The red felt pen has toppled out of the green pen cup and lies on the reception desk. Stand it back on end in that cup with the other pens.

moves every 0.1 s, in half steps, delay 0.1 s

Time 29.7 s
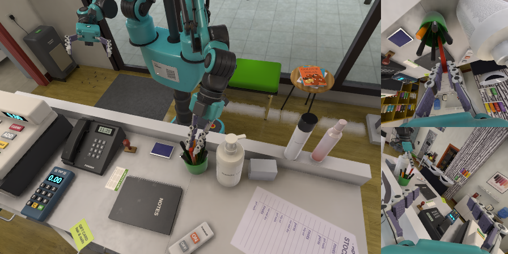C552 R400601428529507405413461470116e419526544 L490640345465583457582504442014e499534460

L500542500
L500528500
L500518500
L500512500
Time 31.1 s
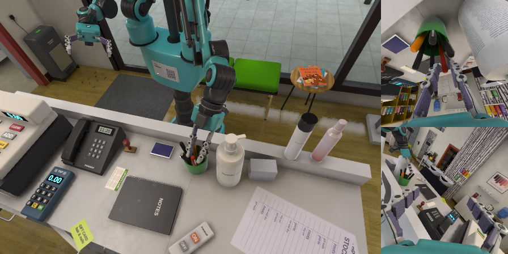C552 R400601427529507405413461470116e419526544 L490647344465584457582504442027e500537455

L500494506
L503482508
L507464511
L515438517
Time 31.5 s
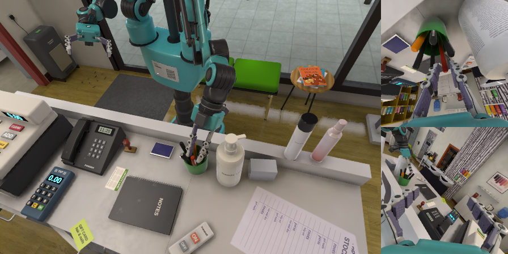C552 R400601427529507405413461470116e419526544 L491645344466584457582504442027e500536456

L520416526
L524398532
L527388534498500500523
L526394532
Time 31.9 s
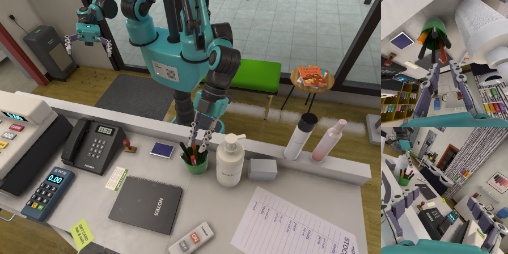C552 R400601428529507405413461470116e419526544 L494632348466584458582504442027e499531467

L522410528
L514436521
L511456513
hold
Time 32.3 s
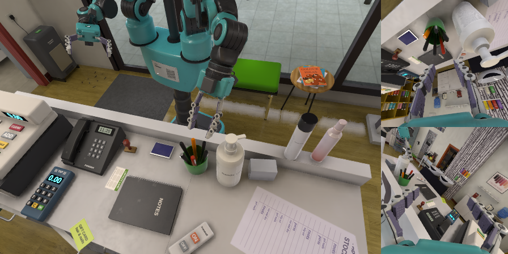C552 R400601428529507405413461470116e419526544 L497620351466584457582504442050e499529475

hold
L500492504
hold
hold
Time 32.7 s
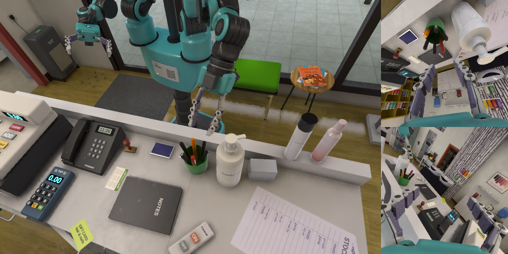C552 R400601428529507405413461470116e419526544 L498619352466583457582504442050e499529476

hold
hold
hold
hold
